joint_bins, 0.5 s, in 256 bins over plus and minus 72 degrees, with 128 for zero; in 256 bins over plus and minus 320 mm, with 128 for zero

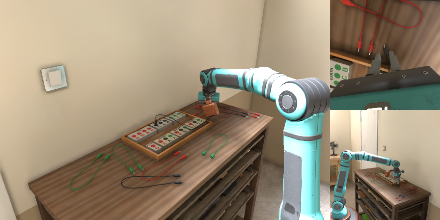R joints 12 7 96 -8 66 -145, 747 -172 55, 16 -16 -97, -70 -71 0, 24. Base. Camera -187 695 632, 77 -48 -41, -54 -84 -1

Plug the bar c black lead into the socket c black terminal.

128 128 133 126 121 131 56 128 128 128
